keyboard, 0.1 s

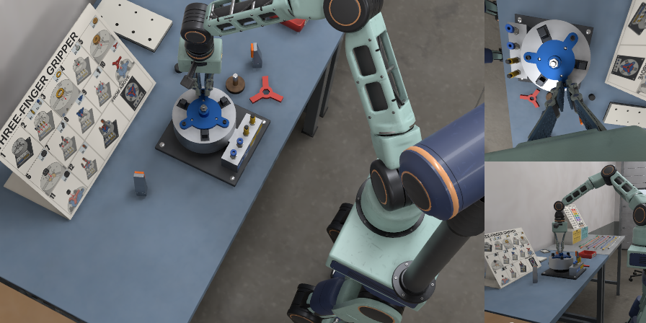R -78 1719 926, 0 100 0, -100 0 6, 8. Base. Camera 1849, 1 92 39, 100 -1 0

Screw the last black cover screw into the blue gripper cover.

> e12 x8
